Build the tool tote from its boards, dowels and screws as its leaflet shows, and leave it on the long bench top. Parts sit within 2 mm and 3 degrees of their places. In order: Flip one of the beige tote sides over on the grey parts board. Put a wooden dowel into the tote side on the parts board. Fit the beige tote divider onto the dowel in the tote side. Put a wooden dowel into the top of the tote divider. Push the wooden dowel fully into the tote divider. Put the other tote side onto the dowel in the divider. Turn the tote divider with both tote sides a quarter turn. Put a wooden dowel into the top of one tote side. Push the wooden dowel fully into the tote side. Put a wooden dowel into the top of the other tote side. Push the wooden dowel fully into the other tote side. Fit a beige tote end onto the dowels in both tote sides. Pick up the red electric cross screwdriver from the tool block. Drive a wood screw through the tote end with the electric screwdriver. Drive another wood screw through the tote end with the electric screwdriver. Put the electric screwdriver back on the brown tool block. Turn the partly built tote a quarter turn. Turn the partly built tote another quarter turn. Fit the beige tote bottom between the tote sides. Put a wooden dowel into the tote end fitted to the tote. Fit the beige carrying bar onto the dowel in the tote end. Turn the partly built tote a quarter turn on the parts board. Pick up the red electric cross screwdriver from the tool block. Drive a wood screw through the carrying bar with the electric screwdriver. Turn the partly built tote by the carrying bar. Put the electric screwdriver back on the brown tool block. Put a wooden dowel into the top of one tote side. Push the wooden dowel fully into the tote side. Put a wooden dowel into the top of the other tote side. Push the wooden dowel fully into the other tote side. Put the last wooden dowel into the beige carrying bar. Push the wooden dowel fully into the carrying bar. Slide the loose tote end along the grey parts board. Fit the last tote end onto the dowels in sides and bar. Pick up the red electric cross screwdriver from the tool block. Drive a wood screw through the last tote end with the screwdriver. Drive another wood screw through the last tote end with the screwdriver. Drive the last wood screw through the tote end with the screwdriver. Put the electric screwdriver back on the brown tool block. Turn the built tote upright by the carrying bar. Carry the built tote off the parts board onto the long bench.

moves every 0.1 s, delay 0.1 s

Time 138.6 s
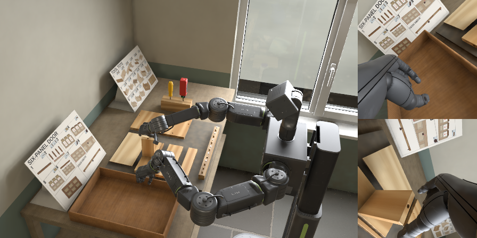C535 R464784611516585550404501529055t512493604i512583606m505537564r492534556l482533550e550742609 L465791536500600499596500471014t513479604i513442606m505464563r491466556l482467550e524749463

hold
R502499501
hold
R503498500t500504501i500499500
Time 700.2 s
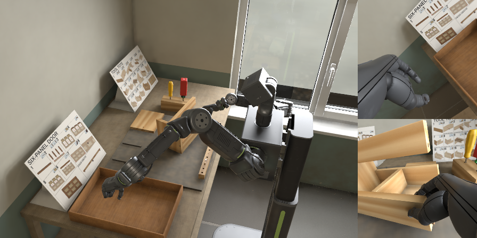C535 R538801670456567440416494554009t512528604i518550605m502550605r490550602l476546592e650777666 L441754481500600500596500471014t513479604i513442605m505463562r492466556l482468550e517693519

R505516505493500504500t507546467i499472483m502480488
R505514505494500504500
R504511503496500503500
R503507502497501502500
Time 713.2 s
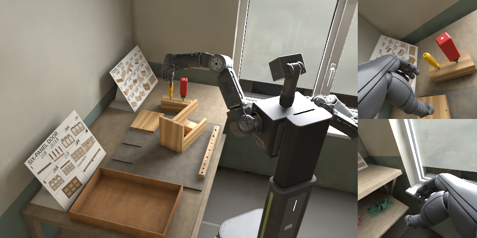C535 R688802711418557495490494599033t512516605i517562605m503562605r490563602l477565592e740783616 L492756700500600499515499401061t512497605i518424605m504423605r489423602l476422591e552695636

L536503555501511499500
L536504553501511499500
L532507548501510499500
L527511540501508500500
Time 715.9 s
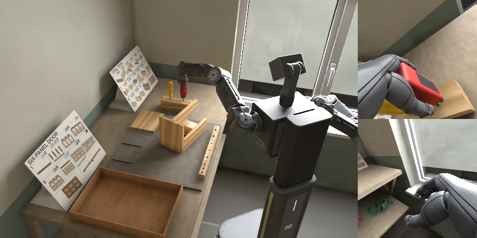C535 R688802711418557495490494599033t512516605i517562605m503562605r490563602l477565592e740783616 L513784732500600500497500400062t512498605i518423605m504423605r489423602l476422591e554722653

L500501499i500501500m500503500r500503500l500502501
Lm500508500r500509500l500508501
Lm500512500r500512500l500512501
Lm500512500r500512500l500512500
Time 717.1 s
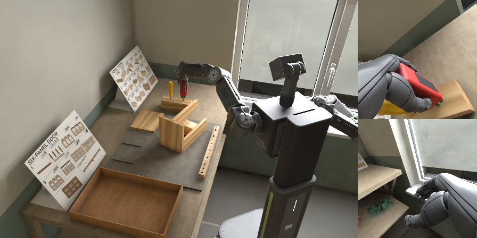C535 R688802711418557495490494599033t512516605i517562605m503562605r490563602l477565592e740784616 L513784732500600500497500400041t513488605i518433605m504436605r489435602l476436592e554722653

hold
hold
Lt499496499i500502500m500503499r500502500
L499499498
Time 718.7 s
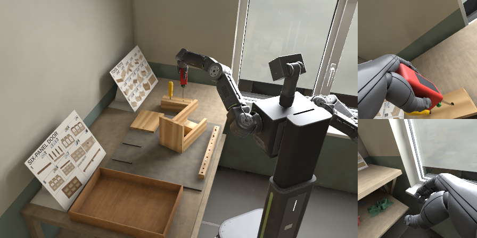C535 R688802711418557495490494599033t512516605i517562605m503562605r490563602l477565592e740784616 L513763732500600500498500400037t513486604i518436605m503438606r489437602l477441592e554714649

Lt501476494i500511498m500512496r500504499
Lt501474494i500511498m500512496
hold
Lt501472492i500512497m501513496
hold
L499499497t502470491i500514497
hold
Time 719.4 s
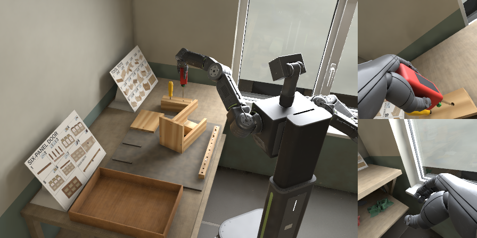C535 R688802711418557495490494599033t512516605i517562605m503562605r490563602l477565592e740784616 L512763732500600500498500400037t513486604i518437605m504438606r489438602l477441592e553714649

Lt502468490i499515497m500514495r501504499
hold
Lt502466489i499516497m500515495r500505499
Lt502465488i500517496
hold
R497495500500500499500 Lt502463486i500518495m500516494
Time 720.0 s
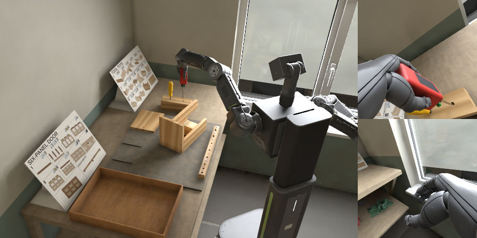C535 R688802711418557495490494599033t512516605i517562605m503562605r490563602l477565592e740784616 L512763732500600500498500400036t513486604i518437605m503438606r489438602l477441592e553714649

R493489503500500498500
R485479507500500496500 Lt503462485i499519495m501517494
R479471511500500494500 Lt503461484i499520495r501506499
R473463514500500492500e514470533 L499498498t503460483m501517493
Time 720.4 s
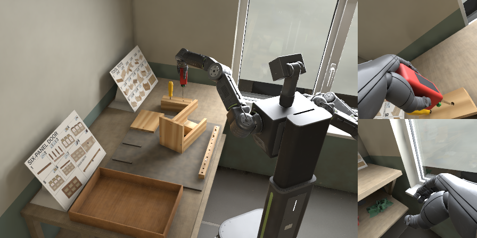C535 R685798713420560495490495599033t512516605i517562605m503562605r490563602l477565592e741781618 L512763732500600500498500400036t513485604i517437605m503438606r489438602l477441592e553714649

R469458516500500491500e512467540
R467455517500500491500e509465545 Lt503458482i500522494m500518493
R467454518500500490500e505463549
R467454518500500490500e502462549 Lt504457480i499523493
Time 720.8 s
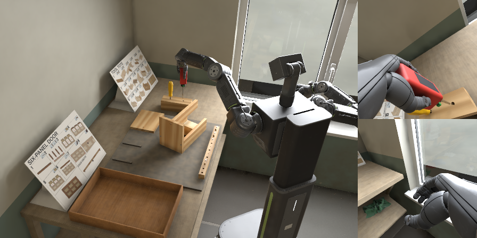C535 R675785719427568495489496599033t512516605i517562605m503562605r490563602l477565592e746770631 L512763732500600500498500400036t513485604i518437605m503438605r490438602l477441592e553714649

R467454517501501490500e497461549 Lt504456479i499523493m501519492r500507499
R469457516501501491500e492460548
R471460515501501492500 Lt504454478i500524492m501520492
R477468511500500494500 Lt504454477i500525492r501508498
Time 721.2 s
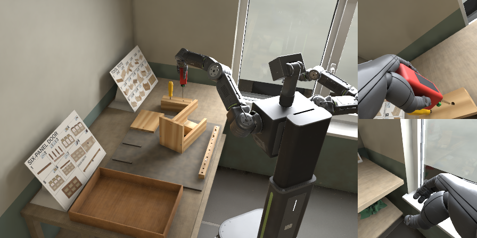C535 R664770725436576495490498599033t512516605i517562605m503562605r490563602l477565592e745757648 L512763732500600500498500400036t513485604i517437605m503438605r489438602l477441592e553714649

R483477508500500496500 Lt505453476
R491487503 Lt505452475i499526492
Lt505451474i499526491m501521491
hold
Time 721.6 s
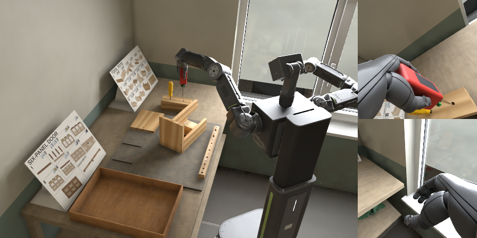C535 R659763728439579495489499599033t512516605i517562605m503562605r490563602l477565592e742748657 L512763732500600500498500400035t513485604i517437605m503438605r490438602l477441592e553714649

hold
hold
Lt505452475i498525492
B499502505
B498505514
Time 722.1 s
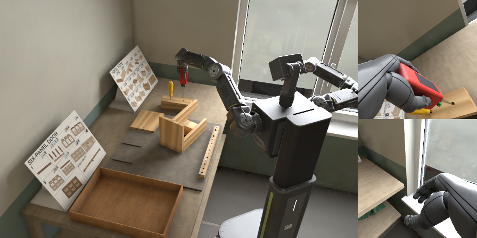C535 R659763728439579495490498599033t512516605i517562605m503562605r490563602l477565592e742748657 L512763732500600500498500400035t513485604i518437605m505438605r490438602l477441592e553714649

R499498498 B497510525
B496514536
B494518547
B492521557
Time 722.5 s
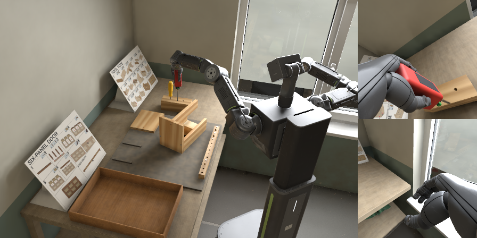C535 R648763728439579491483498599033t512516605i517562605m503562605r490563602l477565592e735748662 L501763722500600500504500400035t513485604i517437605m504438605r490438602l477441592e547714642

B491524565
B490526571
L501498497 B490528576
B489530581
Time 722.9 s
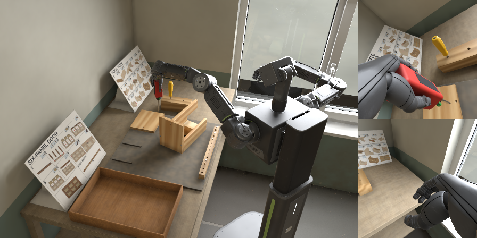C535 R615763721442579480466498594033t512516605i517562605m503562605r490563602l477565592e713748672 L471763689500600500522500402035t513485604i517437605m504438605r490438602l477441592e531714619

B488531584
B488531585
B488531584
B488530581
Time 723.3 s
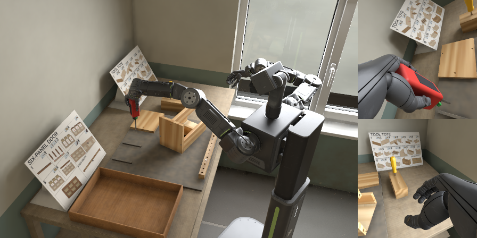C535 R574763704449579467445499583033t512516605i517562605m503562605r490563602l477565592e682748679 L442763639500600500544500410035t513485604i517437605m504438605r490438602l477441592e518714585

B489529577
B490527572
B491524566
B492521558
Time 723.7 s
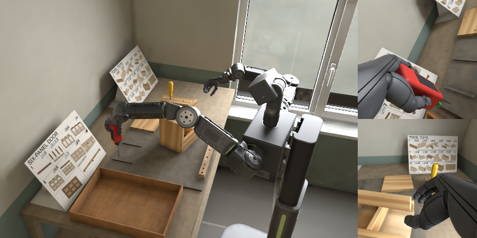C535 R541762679457579457428498569033t512516605i517562605m503562605r490563602l477565592e651748679 L427763587500600501563500422035t513485604i517437605m504438605r490438602l477441592e512714550

B494518548
B495515538
B497510527
B498506516
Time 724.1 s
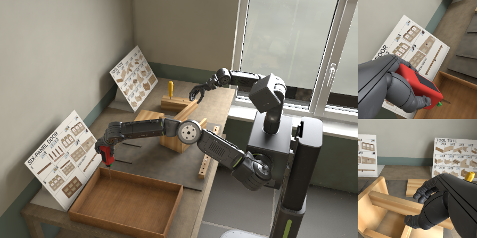C535 R525762661463579452419498559033t512516605i517562605m503562605r490563602l477565592e632748675 L424763554500600501573501431035t513485604i517437605m504438605r490438602l477441592e513714528

hold
hold
hold
hold
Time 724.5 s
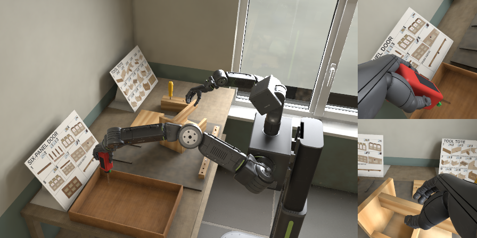C535 R520763655465579450417498556033t512516605i517562605m503562605r490563602l477565592e628748674 L423763545500600500575500434035t513485604i517437605m504438605r490438602l477441592e513714523

Lt503452475
hold
hold
hold
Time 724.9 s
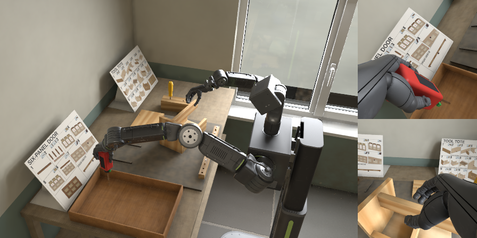C535 R520763655465579450417498556033t512516605i517562605m503562605r490563602l477565592e628748674 L423763545500600500575500434035t512485604i517437605m504438605r490438602l477441592e513714523

hold
R500494498t500499500i500501500m500501500r500501500l500501500
R497489497501500499500t500498500i500502500m500502500r500502500l500502500
R488483494503500498500m500502500
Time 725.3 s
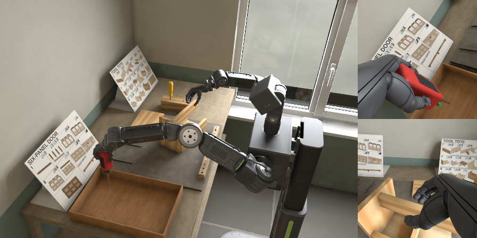C535 R520762656465579450417498556034t512516605i517562605m503563605r490563602l477565592e628748674 L423763545500600500575500434035t512485604i517437605m504438605r490438602l477441592e513714524

R479484492505500496500
R470492490507500495500
R467505489507500495500
R472520489506500496500 Lm499522490r500507499
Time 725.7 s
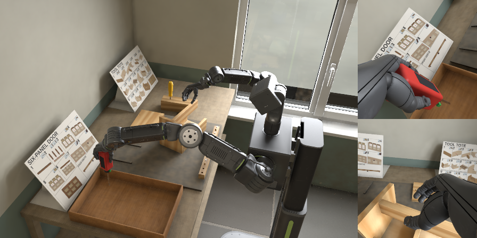C535 R514758654468583454417499555037t512515605i517564605m503564605r490565602l477567592e620740675 L423763545500600500575500434035t512485604i517437605m504438605r490438602l477441592e513714523

R480531489504500497500
R488536489
R493534489
R495526490
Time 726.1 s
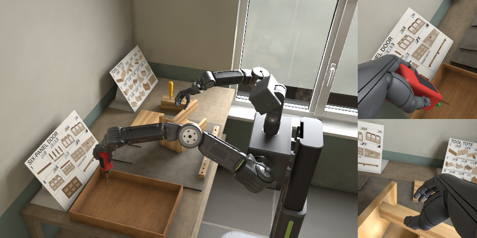C535 R506765651472586458417500555037t512515605i517564605m503564605r490565602l477567592e611735675 L423763545500600500575500434035t512485604i516437605m501438605r489438602l477441592e514714524

R497517492
R499508495e494496499
R500503497
hold
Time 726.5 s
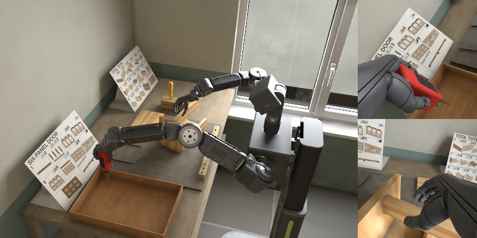C535 R504775648472587458417500555037t512515605i517564605m503564605r490565602l477567592e609736675 L423763545500600500575500434035t512485604i516437605m501438605r489438602l477441592e514714524

hold
hold
hold
L500496496501499500500
L498489489502496501500
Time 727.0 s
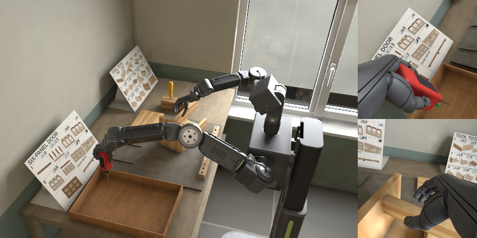C535 R504775648472587458417500555037t512515605i517564605m503564605r490565602l477567592e609735675 L423763545500600500575500434035t512485604i516437605m501438605r489438602l477441592e514714524

L493477477504491502500
L489464464506486503500e499494488
L486450452509481505500e499491485
L486437441511477508500t504453476m503521490e502486483
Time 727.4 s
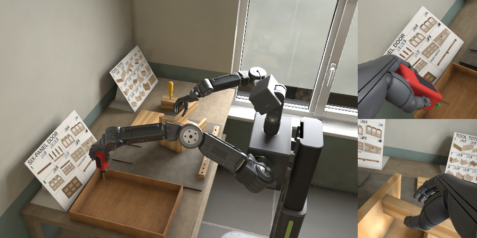C535 R504775648472587458417500555037t512515605i517564605m503564605r490565602l477567592e609735675 L420755537498600505582505443035t512485604i516437605m501438605r489438602l477441592e513712521

L487424431513472511500e505483481
L491411423515469514500e508481482
L498398419517466519500t504452475i501526492m503522490r501507498e511477487
L507386417518465524500e515475493
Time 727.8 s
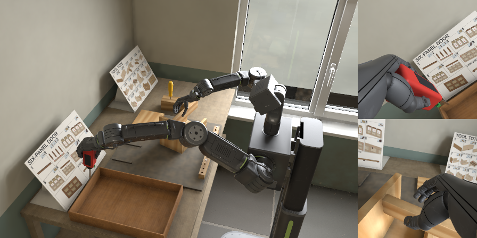C535 R504775648472587458417500555037t512515605i517564605m503564605r490565602l477567592e609735675 L414729514481597518594523475035t512485604i516437605m502438605r489438602l477441592e515706515

L519375418518466530500e518476498
L533367422517468536500e518479504
L546362430514471540500e516484507
L559361442512475542500e513488508
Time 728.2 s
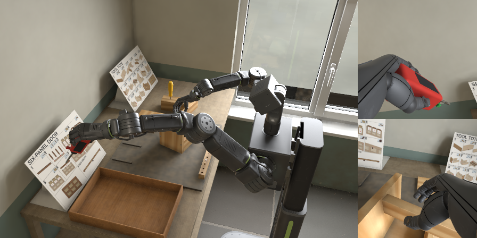C535 R504775648472587458417500555037t512515605i517564605m503564605r490565602l477567592e609735675 L419686487442578522581555519035t511485604i518437605m505438605r489438602l477441592e521698513

L568365457509480542500i499524492r500507499e509492506
L576372473506485540500e506494502
L580382489504490537500e505494498
L582392502503494533500e506493494
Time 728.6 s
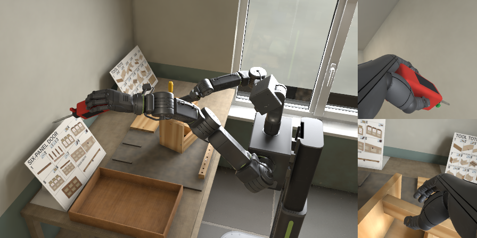C535 R504775648472587458417500555037t512515605i517564605m503564605r490565602l477567592e608735675 L441639472409540511541581542035t511485604i518437605m505438605r489438602l477441592e525693515

L581404514503498529500e508491491
L578416522502500524500e510489490
L573429528502502520500e511488492
L566441531501503516500e512488494
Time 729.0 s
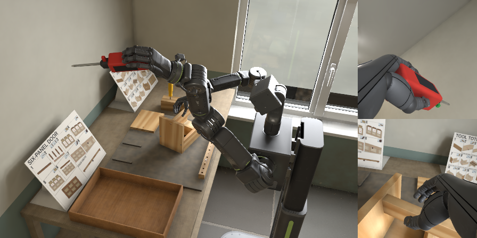C535 R504775648472587458417500555037t512515605i517564605m503564605r490565602l477567592e608735675 L468606476401508509511588546035t511485604i517437605m505438605r489438602l477441592e528690512

L556453531501504513500e512489496
L546464528501504511500t506452475r500508498e511491498
R501499499 L534474523501503508500e508494499
L523484515e506497499
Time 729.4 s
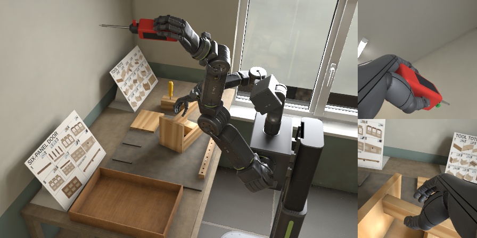C535 R504775648472587458417500555037t512515605i517564605m503564605r490565602l477567592e608735675 L487590487401493513500588547035t511486604i517437605m505438605r489438602l477441592e533685511

L512492507500501503500
hold
hold
L501499498
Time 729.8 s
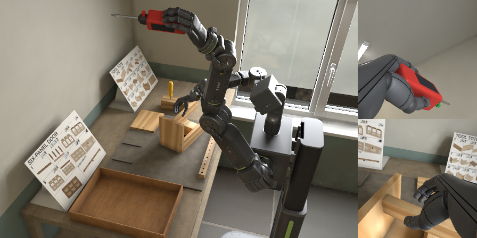C535 R504775648472587458417500555037t512515605i517564605m503564605r490565602l477567592e608735675 L491587490401490514498588547035t511486604i517437605m505438605r488438602l477441592e534685510

hold
hold
L502499500500501500500
L502498503499503500500
L501498508497506500500
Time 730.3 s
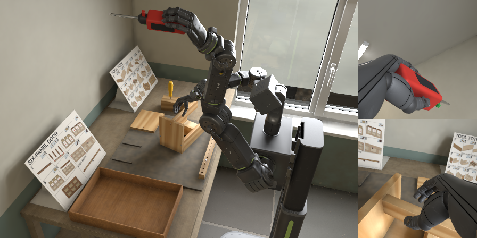C535 R504775648472587458417500555037t512515605i517564605m503564605r490565602l477567592e608735675 L491587490402490514498588547035t511486604i517437605m505438605r488438602l477441592e534685510

L500498513494509500500
L497499519492513499500t507452475r501507499
L494501524491516499500
L492504527490519498500
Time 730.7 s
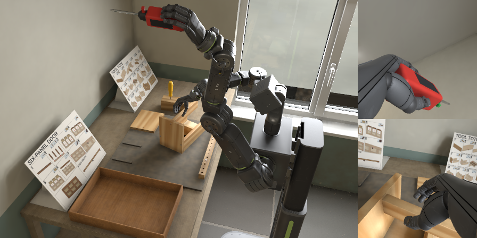C535 R504775648472587458417500555037t512515605i517564605m503564605r490565602l477567592e608735675 L490586495403492524502591542035t512486604i517437605m505438605r488438602l477441592e535684510

L491507527490520497500
L490509526490521496500
L490512524490521495500
L491515521491522494500
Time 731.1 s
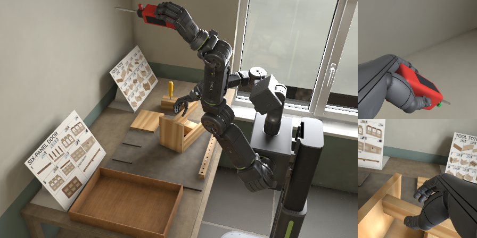C535 R504775648472587458417500555037t512515605i517564605m503564605r490565602l477567592e608735675 L487589507413500548515595527035t513486604i517437605m505438605r489439603l477441592e536683509

L492517519491522494500
L498516519492521495500
L505514521493519496500
L516511525494516497500
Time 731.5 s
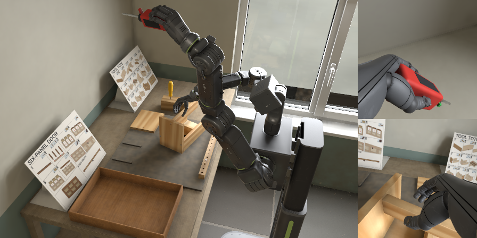C535 R504775648472587458417500555037t512515605i517564605m503564605r490565602l477567592e608735675 L484595515428512568526596511035t513486604i517437605m505438605r489439603l477441592e536683506

L526507530495513499500
L536505538494511501500e495506519
L543504544494509502500e492509519
L546507549493508502500e488512516
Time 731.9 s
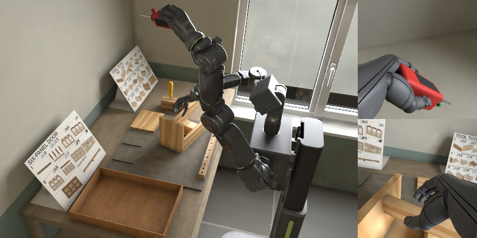C535 R504775648472587458417500555037t512515605i517564605m503564605r490565602l477567592e608735675 L494598526439517578528596501035t513486604i517437605m505438605r489439603l477441592e536683510

L546510551493507502500e485514507
L544516553491507502500e481515496
L541523555490507501500e481514489
L536530554489508499500e482513487
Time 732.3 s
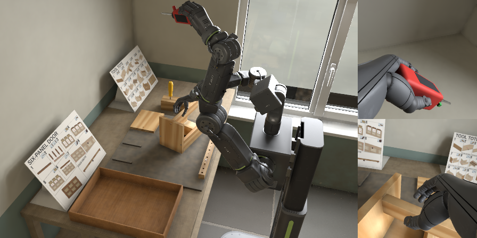C535 R504775648472587458417500555037t512515605i517564605m503564605r490565602l477567592e608735675 L509602544445523580525596490035t513486604i517437605m505438605r489439603l477441592e531688514

L532535554489507498500t504452476r501508498e485511488
L529539552488507497500e488509489
L528543550487506496500e491507487
L525547547487506495500e493505484
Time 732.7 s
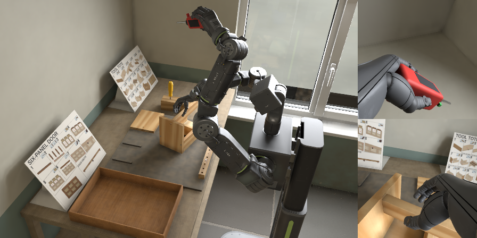C535 R504775648472587458417500555037t512515605i517564605m503564605r490565602l477567592e608735675 L519613561450533580526594478035t513486604i517437605m505438605r489439602l477441592e526692510

L522550544486505494500e496502480
L519554541486504494500e498500477
L517557538486504493500e501496476
L515560535486503492500e505494476
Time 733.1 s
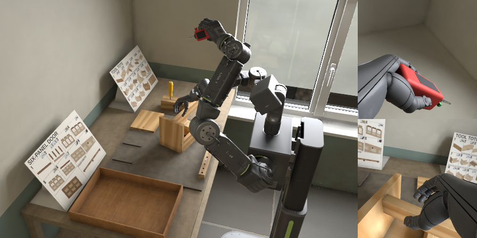C535 R504775648472587458417500555037t512515605i517564605m503564605r490565602l477567592e608735675 L528633579458550576530586459035t513486604i518437605m505438605r489439602l477441592e524692504

L513561531485502491500e509491476
L511564527485501491500e512490478
L510565523485501491500e509492485
L509567519485500490500e507495490
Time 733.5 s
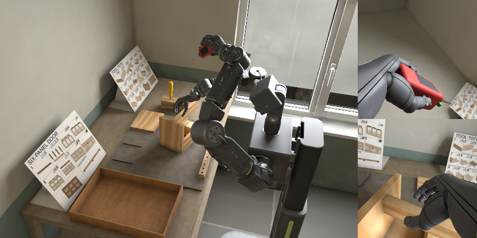C535 R504775648472587458417500555037t512515605i517564605m503564605r490565602l477567592e608735675 L533656591465566566536575445035t513486604i518437605m505438605r489439602l477441592e526690496

L508568516485499490500e502499499
L507569512484498490500e503498499
L507569508484498490500e501499501
L506569503484497490500e499500502
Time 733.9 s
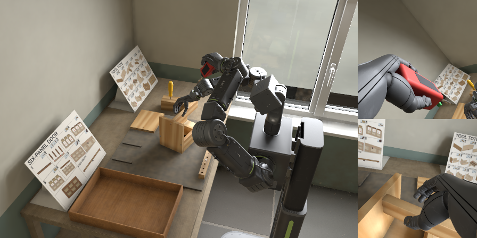C535 R504775648472587458417500555037t512515605i517564605m503564605r490565602l477567592e608735675 L536680597473581552545559433035t513486604i518437605m505438605r489439602l477441592e528689494

L506569499484496490500e501498501
L505570494483495489500e501499502
L506569491483495489500e499501504
L506569486483494489500e502499503
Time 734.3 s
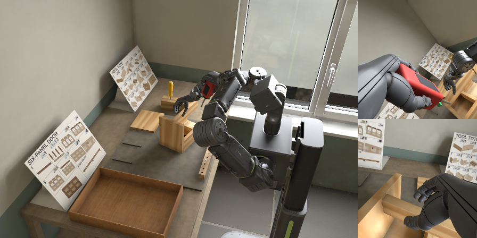C535 R504775648472587458417500555037t512515605i517564605m503564605r490565602l477567592e608735675 L538706596481592535554539426035t513486604i518437605m505438605r489439602l477441592e528688494

L506568483483494490500e502498503
L505566482484493491500e500500506
L505562484485493491500e494504512
L504557491487494493500e492507518
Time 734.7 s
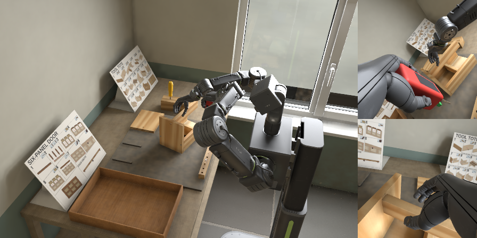C535 R504775648472587458417500555037t512515605i517564605m503564605r490565602l477567592e608735675 L540730590491598515563517425035t513486604i518437605m505438605r489439602l477441592e529688495

L503553499490495494500e492507524
L503547509493497496500
L502541517
L501537522498499499500
